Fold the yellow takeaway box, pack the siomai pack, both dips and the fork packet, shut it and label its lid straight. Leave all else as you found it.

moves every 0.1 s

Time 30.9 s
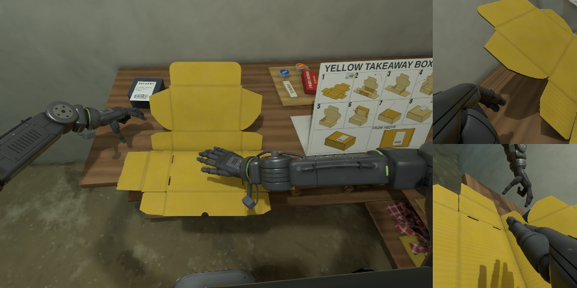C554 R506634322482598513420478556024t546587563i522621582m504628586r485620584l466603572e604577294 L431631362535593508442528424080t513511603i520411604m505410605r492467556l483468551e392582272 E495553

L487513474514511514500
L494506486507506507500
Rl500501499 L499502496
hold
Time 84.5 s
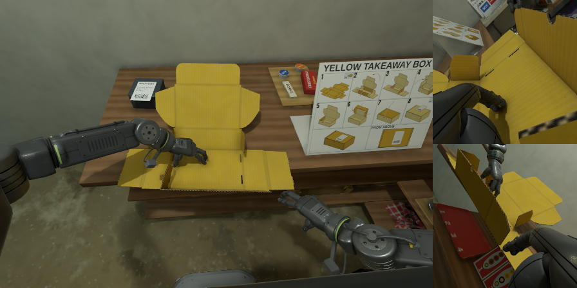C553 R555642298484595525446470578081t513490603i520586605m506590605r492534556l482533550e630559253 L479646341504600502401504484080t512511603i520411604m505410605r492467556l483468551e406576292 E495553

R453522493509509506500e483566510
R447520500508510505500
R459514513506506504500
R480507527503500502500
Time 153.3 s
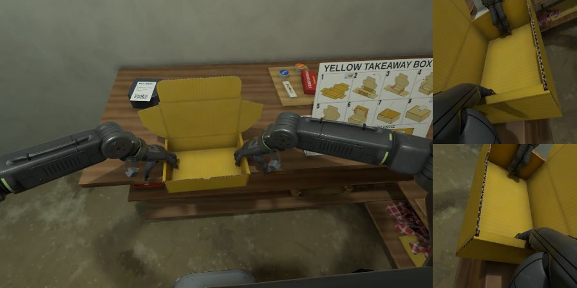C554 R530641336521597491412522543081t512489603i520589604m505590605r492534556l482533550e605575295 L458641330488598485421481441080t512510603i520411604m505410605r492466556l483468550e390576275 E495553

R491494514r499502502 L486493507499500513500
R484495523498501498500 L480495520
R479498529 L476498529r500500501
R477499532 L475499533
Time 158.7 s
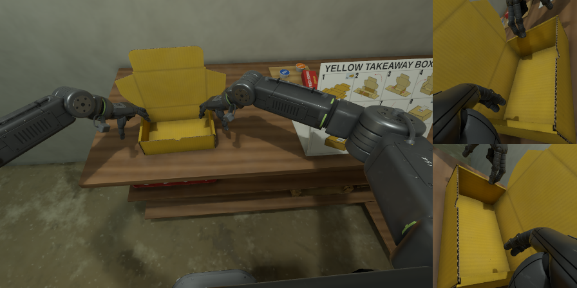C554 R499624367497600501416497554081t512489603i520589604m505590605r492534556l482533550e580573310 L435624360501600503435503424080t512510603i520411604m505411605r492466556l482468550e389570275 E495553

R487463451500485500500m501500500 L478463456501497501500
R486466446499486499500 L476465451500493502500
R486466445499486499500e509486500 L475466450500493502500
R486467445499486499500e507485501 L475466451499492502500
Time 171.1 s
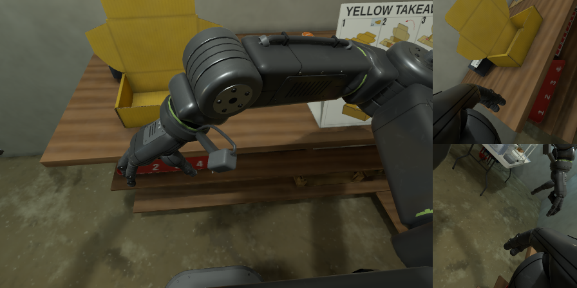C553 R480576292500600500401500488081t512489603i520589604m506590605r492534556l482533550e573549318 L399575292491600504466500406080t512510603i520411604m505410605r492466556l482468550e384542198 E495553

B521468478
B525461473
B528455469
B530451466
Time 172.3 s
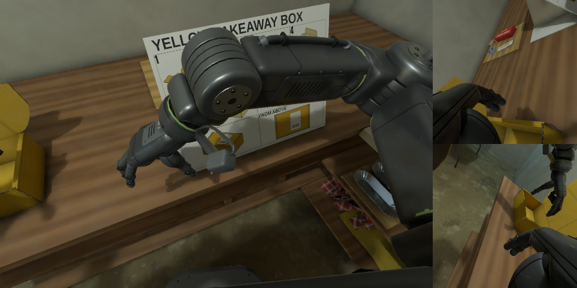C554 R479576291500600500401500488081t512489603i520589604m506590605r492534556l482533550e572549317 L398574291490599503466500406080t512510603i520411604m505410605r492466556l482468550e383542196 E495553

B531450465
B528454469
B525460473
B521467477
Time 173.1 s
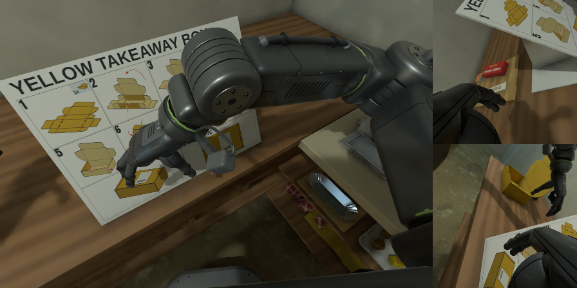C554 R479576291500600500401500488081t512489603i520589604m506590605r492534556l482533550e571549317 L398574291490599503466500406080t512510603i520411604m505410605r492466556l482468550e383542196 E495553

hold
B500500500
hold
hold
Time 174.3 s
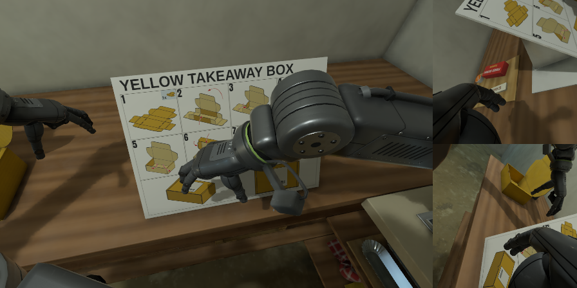C547 R506578294500600500405500531081t512489603i520589604m506590605r492534556l482533550e600551279 L432576328493599507430500429080t512510603i520411604m505410605r492466556l482468550e378544248 E520547

E653458
E645460
E626465
E598473
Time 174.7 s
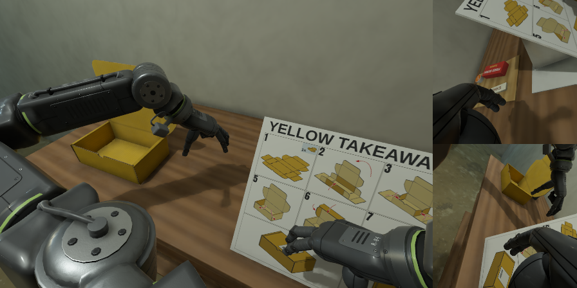C537 R542581278500600500441500581081t512489603i520589604m506590605r492534556l482533550e610554210 L503580349498599510401500484080t512510603i520411604m505410605r492466556l482468550e412547316 E556537

E563483
hold
hold
hold
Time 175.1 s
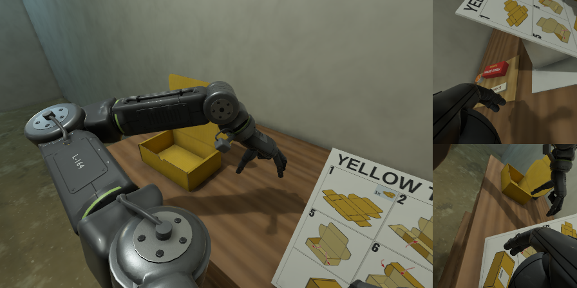C534 R552582268500600500460500591081t512489603i520589604m506590605r492534556l482533550e603556187 L528581346500599510400500505080t512510603i520411604m505410605r492466556l482468550e432548333 E569533

hold
hold
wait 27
L521501505502505500500i500501501m500501500
L542504511503509499500
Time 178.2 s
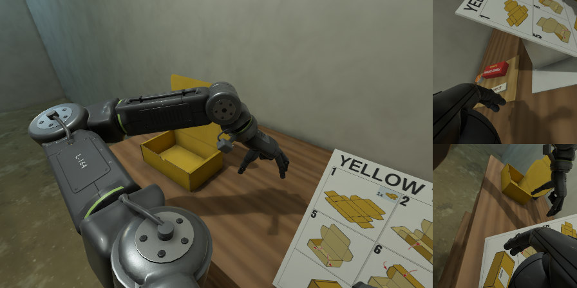C533 R552582268500600500460500592081t512489603i520589604m506590605r492534556l482533550e603556187 L530581346501599511400500507080t512510603i520411604m505411605r492466556l482468550e435548335 E569533

L558506516504513499500
L562507518504514499500
L562506517504514498500
L561506516505514498500
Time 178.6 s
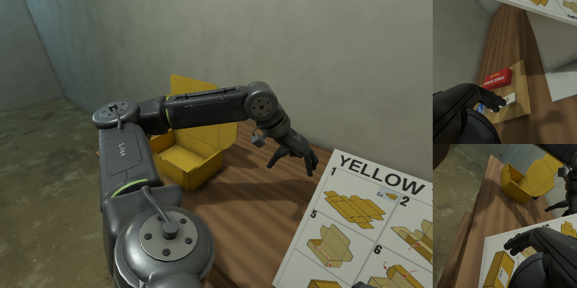C533 R552582268500600500460500592081t512489603i520589604m506590605r492534556l482533550e603556187 L551584352503599514403500523080t512510603i520412605m505411605r492466556l482468550e454552349 E569533

L561506515505514498500
L562507514505514498500
L563509508504515498500
L562512499503517498500e565515506
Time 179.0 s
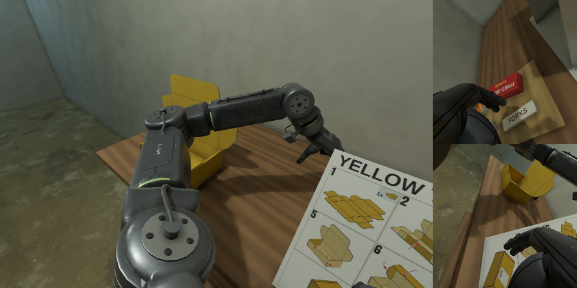C533 R552582268500600500460500592081t512489603i520589604m506590605r492534556l482533550e603555187 L573586358507598517408500540080t512510603i520412605m505411605r492466556l482468550e477559356 E569533

L561515490502519498500e565511501
L559517483502520498500e564512496
L559517479502520499500e565513490
L558518478501520499500e566512485
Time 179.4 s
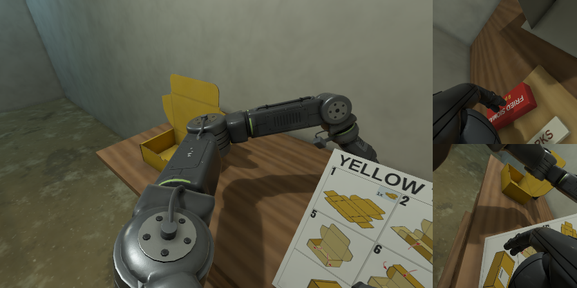C533 R551582268500600500460500592081t512489603i520589604m506590605r492534556l482533550e603555187 L594592354512598516420500560080t512510603i520412605m505411605r492466556l482468550e500563355 E569533

L558518477501521499500
L555518478501520499500
L538511484501514499500
L519505491
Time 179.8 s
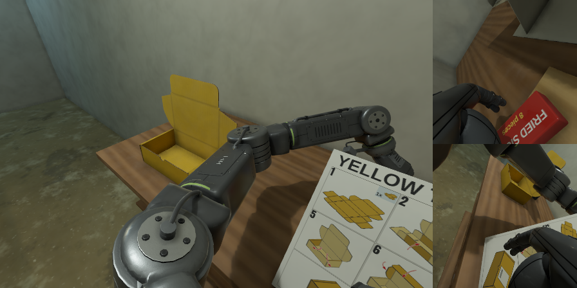C533 R551583268500600500460500592081t512489603i520589604m506590605r492534556l482533550e602555187 L611598348515598513435500576080t512510603i520412605m505411605r492466556l482468550e521566347 E569533

hold
hold
hold
hold
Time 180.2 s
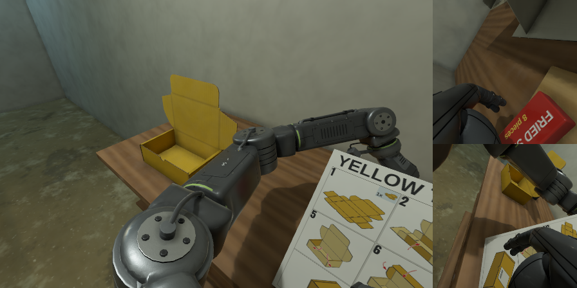C533 R551582268500600500460500592081t512489603i520589604m506590605r492534556l482533550e603555187 L614599347516598513438500578080t512510603i520412605m505411605r492466556l482468550e523566347 E569533

hold
L500499498
L501499498
hold
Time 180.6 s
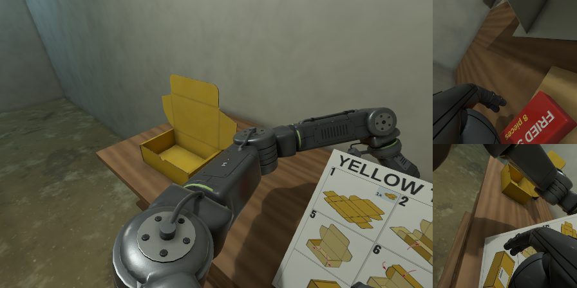C533 R551583268500600500460500592081t512489603i520589604m506590605r492534556l482533550e602555187 L615599347516598513438500578080t512510603i520412605m505411605r492466556l482468550e523566346 E569533

hold
L499499499
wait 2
L505510500t500491502i500505501m500505500
L511522502500501500500
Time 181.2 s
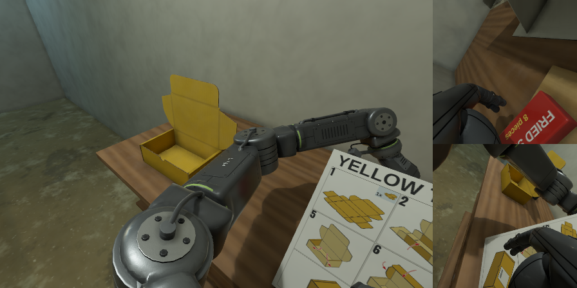C533 R551583268500600500460500592081t512489603i520589604m506590605r492534556l482533550e602555187 L615600347516598513438500578080t512509604i520413605m505412605r492466556l482468550e524566346 E569533

L511530501t500493501i500505500m500505500
L506529500i500504500m500505500
L501519499t500497500i500501500m500502500l500500499
Lt500500499i500501500m500501500
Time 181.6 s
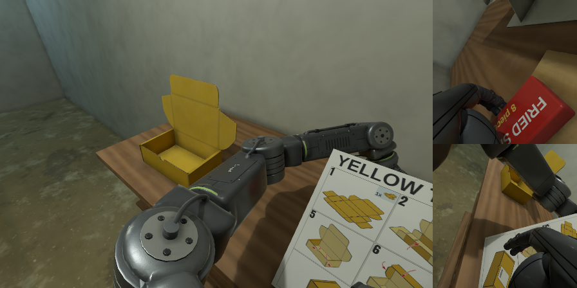C533 R551583268500600500460500592081t512489603i520589604m506590605r492534556l482533550e602555187 L618609347516598512438500579070t512501605i520419606m505418605r492466556l482468550e527570343 E569533

Lt500496500i500502500m500502500
Lt501489501i499507501m500507500r500500498l500499498
Lt500501500i499500500m500501500r500501500l500500501
Lt500499500i500501500m500501500l500500501
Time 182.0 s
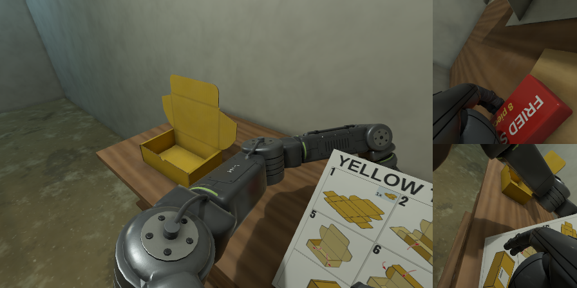C533 R551583268500600500460500592081t512489603i520589604m506590605r492534556l482533550e602555187 L618610348516598513438500579059t513495605i520423606m505423605r492466555l482467549e527571343 E569533

Lt500500499i500497499m500505500r500500501
Lm500505500
Lt500497500m500501500
Lt500495500i500499500m500498500
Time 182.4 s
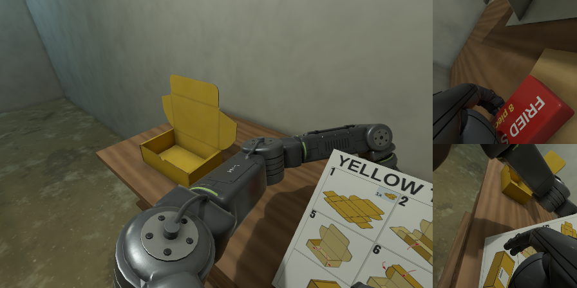C533 R551583268500600500460500592081t512489603i520589604m506590605r492534556l482533550e602555187 L618610348516598513438500579059t513494605i520420605m505425605r492466556l482467550e527571343 E569533

hold
Li500503501m500503500
Lt500490499i500507500m500508499r500500498l500500498
Lt501482498i500511501m500511499l501500498
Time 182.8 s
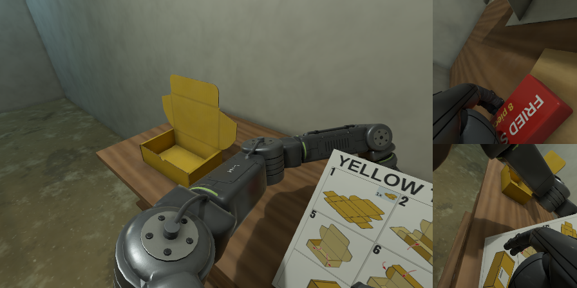C533 R551583268500600500460500592081t512489603i520589604m506590605r492534556l482533550e602555187 L618610348516598513438500579054t513491604i520424606m505425605r492466555l482467549e527571343 E569533

Lt501480497i500510500m500511498r500500497
Lt501478497i499510500m500513498l501500498
Lr500500498
Lr500500498l500500498
Lr500500498l500500498
hold
Li500509500r500500498l500500498
L499496499
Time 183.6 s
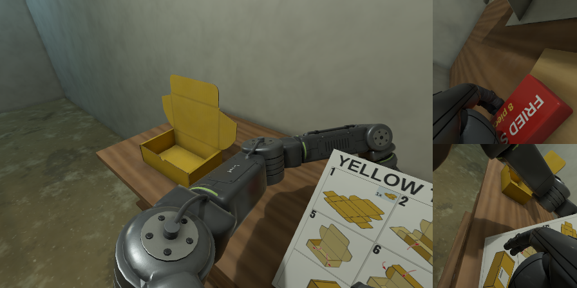C533 R551583268500600500460500592081t512489603i520589604m506590605r492534556l482533550e602555187 L618610348516598513438500579053t513491605i520425606m505425605r492467550l482467545e527571343 E569533

L499480499
L496463499r500499498l500499499
L483455503500495499500
L467458508500490499500e464485522
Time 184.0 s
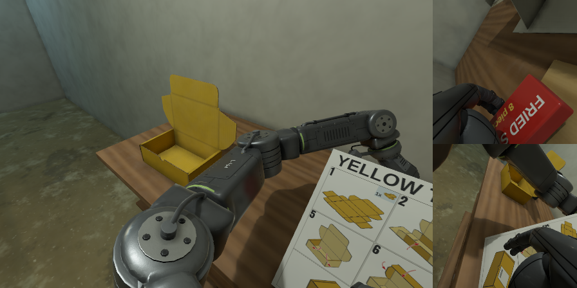C533 R551583268500600500460500592081t512489603i520589604m506590605r492534556l482533550e602555187 L615599348516598513436500577053t513491605i520425606m505425605r492466548l482466544e525567345 E569533

L452468514500484500500e446486527
L442476517500481500500r499499499l500499499
L438482518500480501500
L436483517499480500500
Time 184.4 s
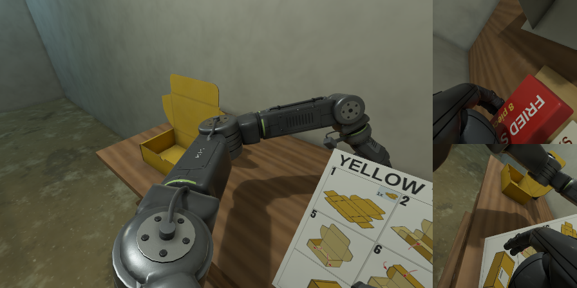C533 R551582268500600500460500592081t512489603i520589604m506590605r492534556l482533550e602555187 L598591354514598517422500563053t513491605i520425606m505425605r491465547l482465543e504563354 E569533

L436485516499480501500
L435486513499481500500
L434490508499484501500
L433492502499487501500
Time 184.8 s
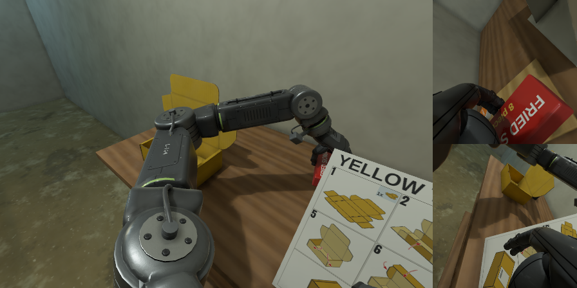C533 R551582268500600500460500592081t512489603i520589604m506590605r492534556l482533550e603555187 L573587359510598519409501542052t513491605i520425606m505425605r491465547l482465543e479559356 E569533

L432496497500489501500
L432497494500491501500
L431499492499492501500
L432499492499492501500e434482466
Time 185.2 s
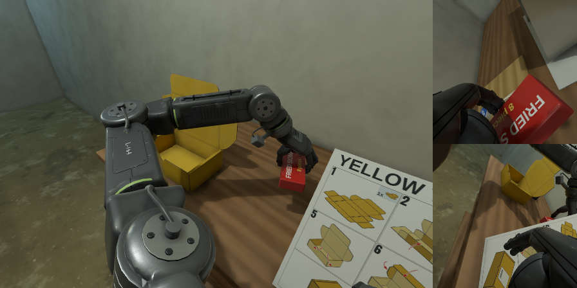C533 R552582268500600500460500592081t512489603i520589604m506590605r492534556l482533550e603555187 L549586357507598521405500531052t513491605i520425606m505425605r491465547l482465543e455552349 E569533

L432499492499492501500e437485460
L432498492499492500500e441489454
L432498492499492500500e443493448
L432499493499491501500
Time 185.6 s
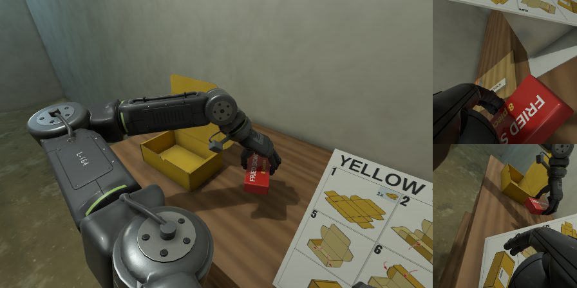C533 R552582268500600500460500592081t512489603i520589604m506590605r492534556l482533550e603556187 L525586355506598521402501521052t513491605i520425606m505425605r491465547l482465543e433547333 E569533

L433499500499488501500
L435499510499484501500
L441500524500479501500
L447501537500475501500
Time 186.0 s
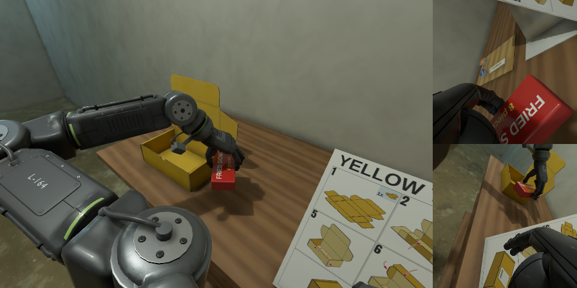C533 R552582268500600500460500592081t512489603i520589604m506590605r492534556l482533550e603556187 L504586360501598521400501501052t513491605i520425606m505425605r491465547l482465543e419547314 E569533

L452501546500472501500
L454501550500471501500
L455500551500470500500
L455500551501469500500
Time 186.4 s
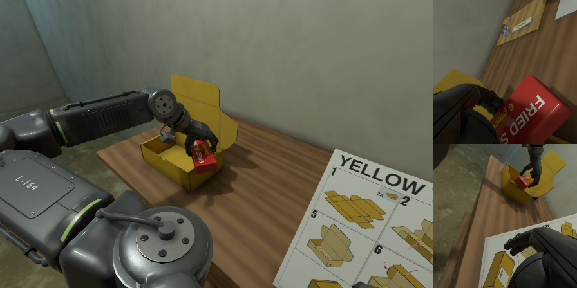C533 R552582268500600500460500592081t512489603i520589604m506590605r492534556l482533550e603556187 L488587377494598519406500467052t513491605i520425606m505425605r491465547l482465543e417545309 E569533

L456500552501469501500
L456500552501469501500
L456500552501470501500e508493514
L458504550501471501500e509494516
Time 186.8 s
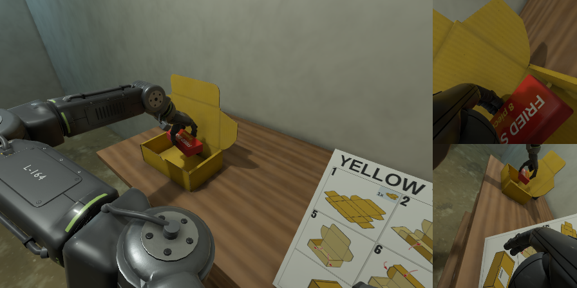C533 R552582268500600500460500592081t512489603i520589604m506590605r492534556l482533550e603556187 L472588395487598515424500435052t513491605i520425606m505425605r491465547l482465543e419541311 E569533

L467519538501477501500
L478536524501485501500
L488550511502492500500
L495554504
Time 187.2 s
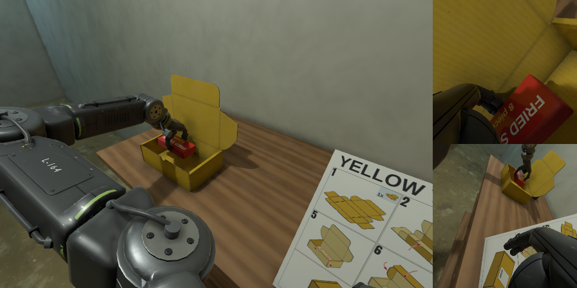C533 R552583268500600500460500592081t512489603i520589604m506590605r492534556l482533550e603556187 L465601404484598513437500423052t513491605i520425606m505425605r491465547l482465543e422542316 E569533

L498544500
L499530499
L499515499
hold
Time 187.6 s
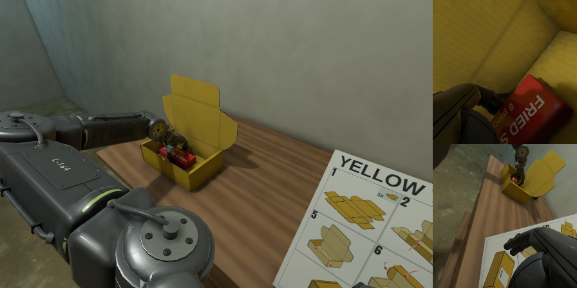C533 R552583268500600500460500592081t512489603i520589604m506590605r492534556l482533550e603556186 L464612404484598513437500422052t513491605i520425606m505425605r491465547l482465543e422545318 E569533

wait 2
Lt501489499i499504500m500506500
Lt501500500i500501500m500501500
Lt500501500i500499500m500499500
Lt500501500i500498500m500498500
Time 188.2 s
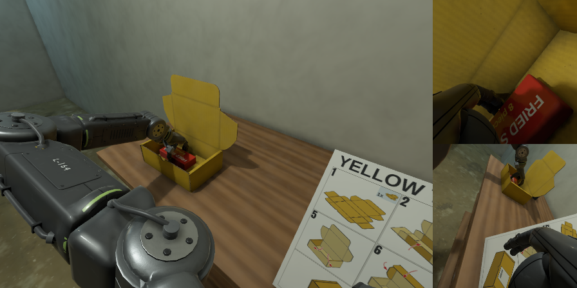C533 R552583268500600500460500592081t512489603i520589604m506590605r492534556l482533550e603556187 L465612404484598514437500422055t513492605i520425606m505425605r491465547l482465543e422545319 E569533

Lt500501500i500498500m500498500
Lt500502500i500497500m500497500
Lt500508500i500496500m500497500r500500502l500500502
Lt500506500i500498500m500499500r500501503l500501502
Li500501500m500501500r500501506l501502505
Ll500501503
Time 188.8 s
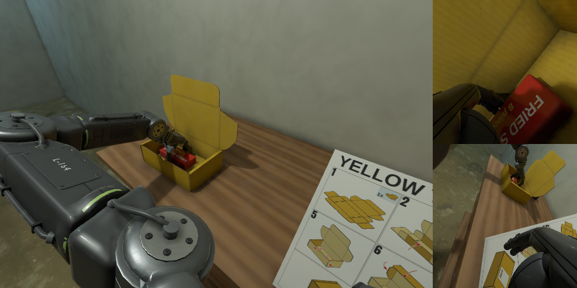C533 R552583268500600500460500592081t512489603i520589604m506590605r492534556l482533550e603556187 L465612404484598514437500422066t513499605i520420606m505421605r491466550l482466545e422545319 E569533

hold
Lr500500502l500500501
Lr500500502l501500501
Ll501500501
Ll500500501
Lr500500501l500500501
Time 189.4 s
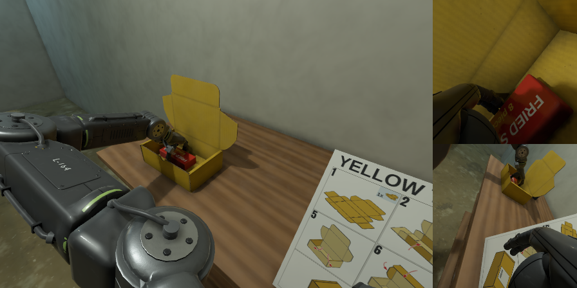C533 R552583268500600500460500592081t512489603i520589604m506590605r492534556l482533550e603556187 L465612404484598514437500422065t513499605i520422606m505422605r491466555l482467548e422545319 E569533

L500487499t500503500i500498500m500497500l500500501
L500464499
L503448494500502500500m500498500l501500501
L509444486499505500500
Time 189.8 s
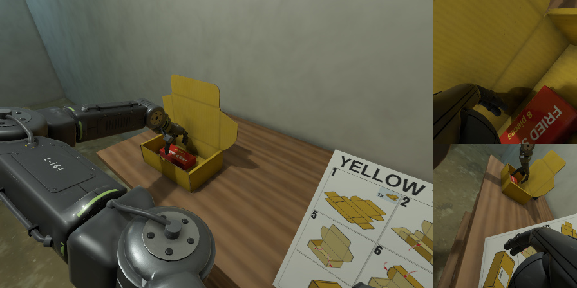C533 R552583268500600500460500592081t512489603i520589604m506590605r492534556l482533550e603556187 L465600403484598514436501423070t513502605i520420606m505419605r491466556l482467550e422542317 E569533

L520456474498511499500
L531473462497516499500e493499486
L539487453496520498500
L543493448496522498500
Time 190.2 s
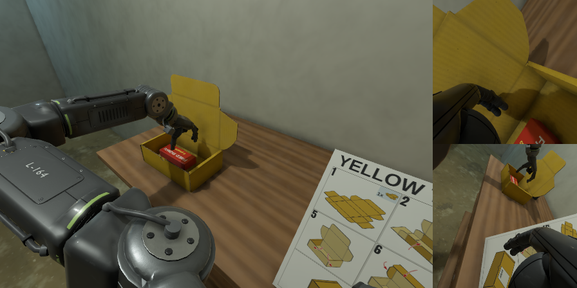C533 R552583268500600500460500592081t512489603i520589604m506590605r492534556l482533550e603556187 L475591393487598514425499434070t513502605i520420606m505419605r491466556l482467550e420540312 E569533

L543494447495523497500
L544494447495523497500
L544495447495523497500
L544495446496523497500
